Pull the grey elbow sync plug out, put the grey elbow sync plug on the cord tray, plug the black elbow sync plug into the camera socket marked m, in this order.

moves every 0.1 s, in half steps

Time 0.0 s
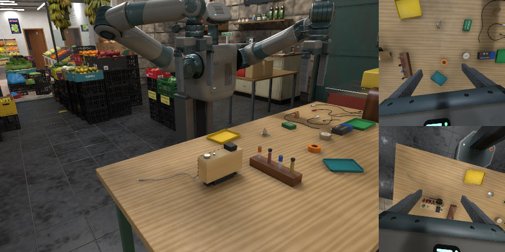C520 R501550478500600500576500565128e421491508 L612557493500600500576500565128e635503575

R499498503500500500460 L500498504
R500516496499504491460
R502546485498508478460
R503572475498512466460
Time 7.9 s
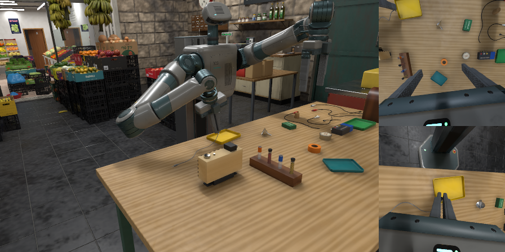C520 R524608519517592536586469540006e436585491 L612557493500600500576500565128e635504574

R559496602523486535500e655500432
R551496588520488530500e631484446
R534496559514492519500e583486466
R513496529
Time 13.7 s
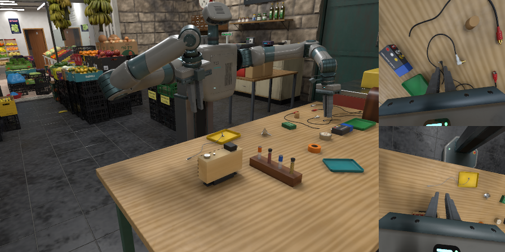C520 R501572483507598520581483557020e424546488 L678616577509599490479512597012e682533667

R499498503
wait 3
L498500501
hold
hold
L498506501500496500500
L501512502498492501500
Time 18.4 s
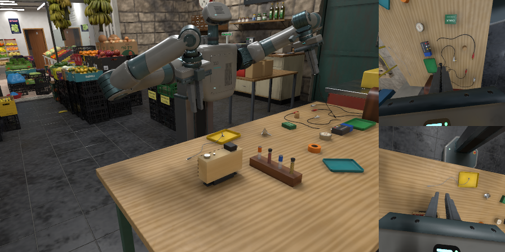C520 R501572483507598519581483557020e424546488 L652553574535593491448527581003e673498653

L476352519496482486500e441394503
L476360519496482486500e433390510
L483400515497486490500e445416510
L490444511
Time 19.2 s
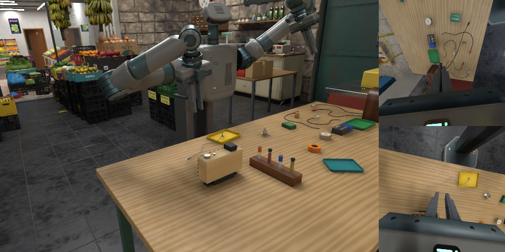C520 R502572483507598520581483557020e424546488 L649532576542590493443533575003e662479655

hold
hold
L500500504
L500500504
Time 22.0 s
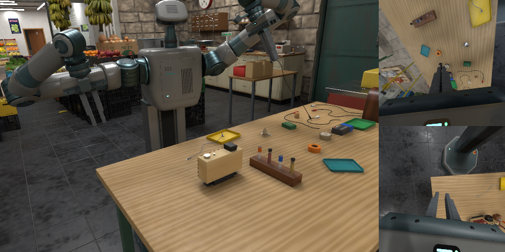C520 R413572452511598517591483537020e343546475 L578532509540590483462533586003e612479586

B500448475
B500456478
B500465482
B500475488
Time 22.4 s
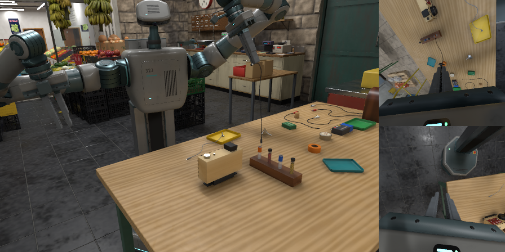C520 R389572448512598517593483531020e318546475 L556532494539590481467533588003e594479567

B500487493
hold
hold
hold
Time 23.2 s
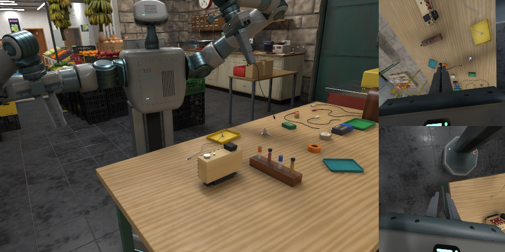C520 R386572447512598517594483530020e314546475 L554532493539590480468533589003e590479564

hold
hold
hold
hold
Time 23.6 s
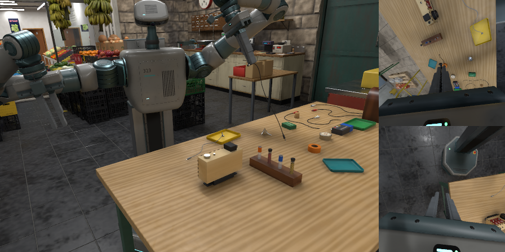C520 R386572447512598517594483530020e314546475 L554532493539590480468533589003e590479564

hold
hold
hold
hold
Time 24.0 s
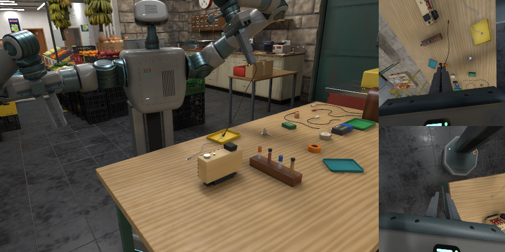C520 R386572447512598517594483530020e314546475 L554532493539590480468533589003e590479564

hold
hold
hold
hold
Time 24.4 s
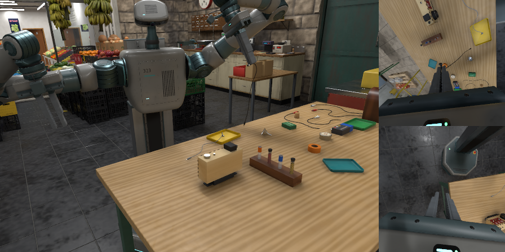C520 R386572447512598517594483530020e314546475 L554532493539590480468533589003e590479564

hold
hold
hold
hold
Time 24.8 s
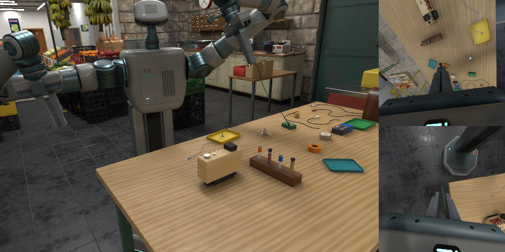C520 R386572447512598517594483530020e314546475 L554532493539590480468533589003e590479564

hold
hold
hold
hold
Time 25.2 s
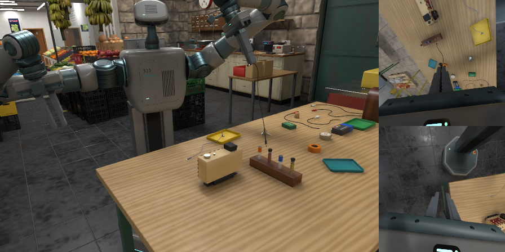C520 R386572447512598517594483530020e314546475 L554532493539590480468533589003e590479564

hold
hold
hold
hold
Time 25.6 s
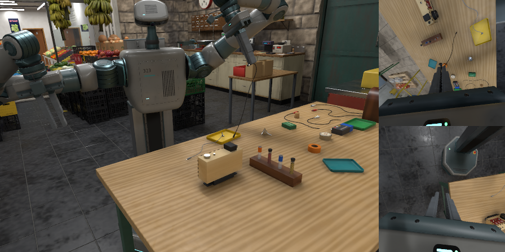C520 R386572447512598517594483530020e314546475 L554532493539590480468533589003e590479564

hold
hold
hold
hold
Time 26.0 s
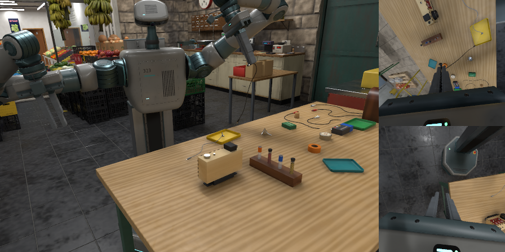C520 R386572447512598517594483530020e314546475 L554532493539590480468533589003e590479564

hold
hold
hold
hold
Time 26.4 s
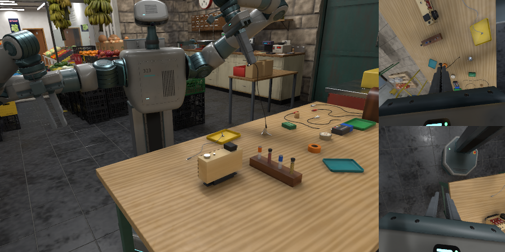C520 R386572447512598517594483530020e314546475 L554532493539590480468533589003e590479564

hold
hold
hold
hold
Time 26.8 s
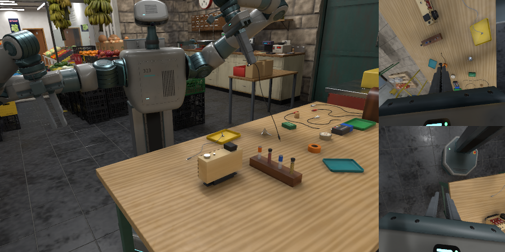C520 R386572447512598517594483530020e314546475 L554532493539590480468533589003e590479564

hold
L487540506503498498500
L474582507505496497500
L460616503509494495500e485514429
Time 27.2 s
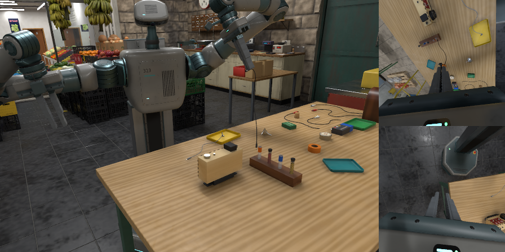C520 R386572448512598516594483530020e314546475 L552539493540590482467532589003e590480561

L453624496511492495500e474514411
L446620484513492494500e459514389
L437612470515490493500e443516371
L432602457516490492500e427520360
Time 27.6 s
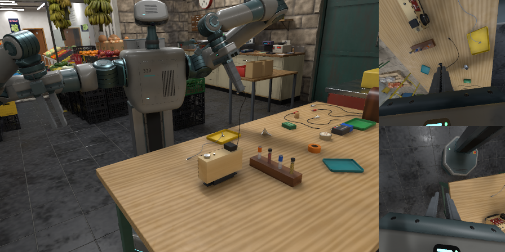C520 R386572447512598517594483530020e314546475 L543559490545589492464527589003e584482544

L427596446516488492500e415528355
L426590440516488492500e407536358
L427588437515488491500
L427586437515490491500
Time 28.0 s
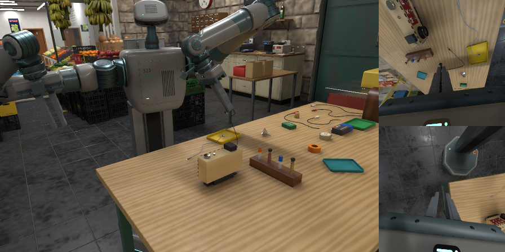C520 R386572447512598517594483530020e314546475 L531574479550587505458519589003e568487521

L427586434515490491500
L427582430515488491500
L428578427516488488500
L429574421516488488500
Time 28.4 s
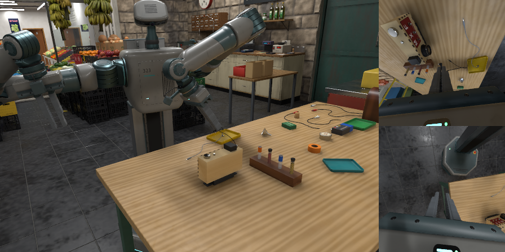C520 R386572447512598516594483530020e314546475 L519588468554582517453513587003e551498502

L434570418516490488500
L458566423511492491500
L485560432506496494500
L507548449502498496500
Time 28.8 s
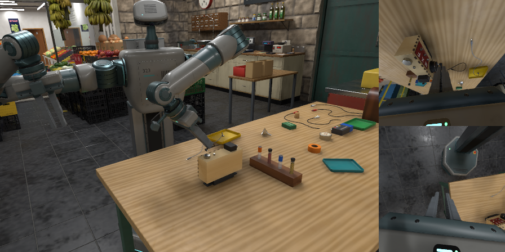C520 R386572447512598517594483530020e314546475 L512599455557578526449509586003e534512490

L518536464
L514520480
L508508490
hold
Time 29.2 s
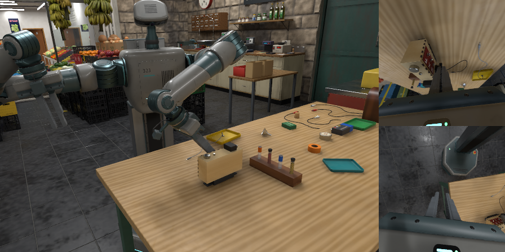C520 R386572447512598517594483530020e314546475 L513602451558578526449509586003e532517488

hold
hold
hold
hold
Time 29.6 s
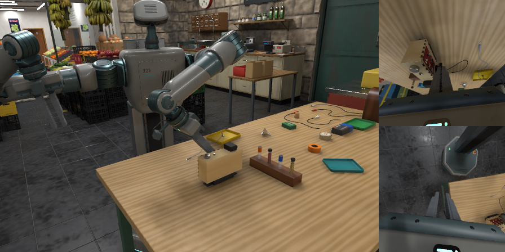C520 R386572447512598517594483530020e314546475 L513603451558578526449509586003e532517488

L504498502
hold
hold
hold
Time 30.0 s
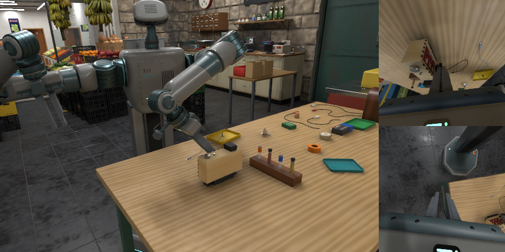C520 R386572447512598517594483530020e314546475 L514603451558578526449509586003e532517488

hold
hold
hold
hold
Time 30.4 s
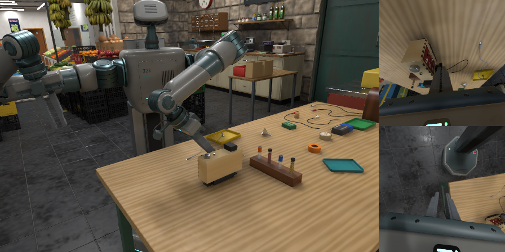C520 R386572447512598517594483530020e314546475 L514603451558578526449509586003e532517488

hold
hold
L503500498
L504502495
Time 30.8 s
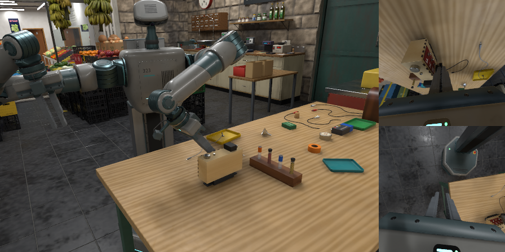C520 R386572447512598517594483530020e314546475 L514603451558578526449509586003e532517488

hold
L503500498
L503498501
hold
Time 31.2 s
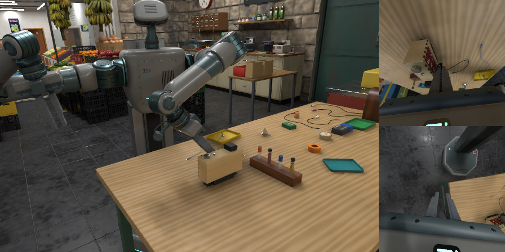C520 R386572447512598517594483530020e314546475 L514603450558578526449509586003e532517488

hold
hold
hold
hold
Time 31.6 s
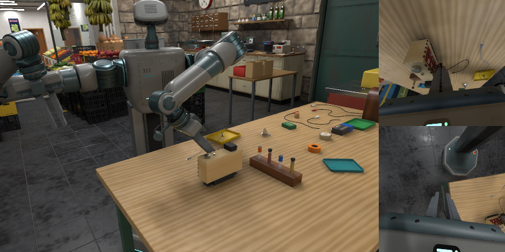C520 R386572447512598517594483530020e314546475 L514603450558578526449509586003e532517488

hold
hold
hold
L503498501
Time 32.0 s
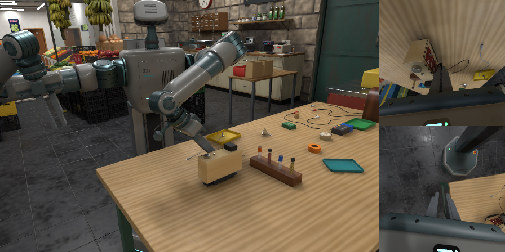C520 R386572447512598517594483530020e314546475 L514603450558578526449509586003e532517488

L504498500
L507498496
L509498495
L508498493
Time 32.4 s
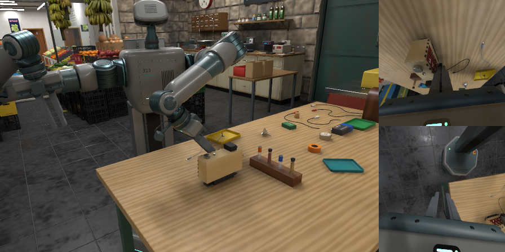C520 R386572448512598517594483530020e314546475 L515603449557578526449509586003e532517488

L508500493497498499500
L505500497496496498500
L505500497493494497500
hold
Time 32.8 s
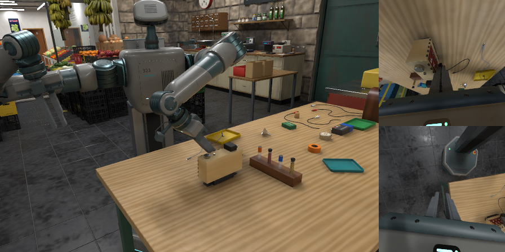C520 R386572448512598517594483530020e314546475 L515603449557578526447510584003e532518488

L505500497495494499500
L507500496496496498500
hold
L507498496
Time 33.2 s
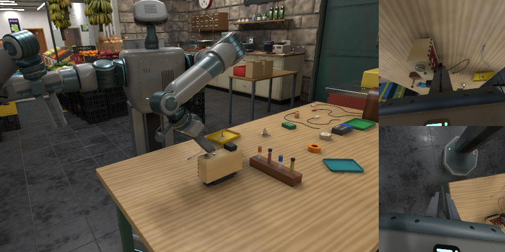C520 R386572448512598517594483530020e314546475 L515603448557577527446511583003e532518487

L507498496
L507498496
hold
hold
